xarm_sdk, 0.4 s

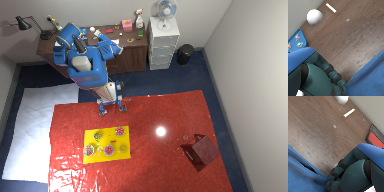R 545 -81 382, -26 2 -96, 96 -7 -26, 0, tips 15 33 123, 21 46 124, 5 44 124. L 561 121 382, -26 3 -96, -96 7 26, 0, tips 15 -33 123, 21 -44 123, 4 -42 123. Base. Camera -882 -444 1821, 34 -6 -94, -17 -99 0
right.set_servo_cartesian([545.0, -80.6, 381.7, -164.7, 0.0, 85.7])
right.set_gripper_position(0)
right.move_thumb(15.0, 32.8, 122.9)
right.move_index(20.9, 45.7, 124.0)
right.move_middle(5.0, 43.9, 123.9)
left.set_servo_cartesian([561.1, 121.0, 382.2, 164.8, 0.4, -94.5])
left.set_gripper_position(0)
left.move_thumb(14.6, -32.7, 123.1)
left.move_index(20.6, -43.7, 123.3)
left.move_middle(4.5, -41.6, 122.6)
base.move(0.0, 0.0, 0.0)

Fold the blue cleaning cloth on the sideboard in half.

right.set_servo_cartesian([611.1, -86.0, 373.3, -161.3, -0.2, 85.7])
right.set_gripper_position(1)
right.move_thumb(18.9, 65.0, 108.4)
right.move_index(17.8, 23.9, 111.4)
right.move_middle(5.1, 35.3, 118.0)
left.set_servo_cartesian([626.8, 115.6, 373.5, 161.1, 0.3, -94.3])
left.move_thumb(19.6, -63.9, 108.8)
left.move_index(17.5, -23.6, 110.8)
left.move_middle(5.5, -35.5, 118.4)
base.move(0.1, 0.1, 0.0)
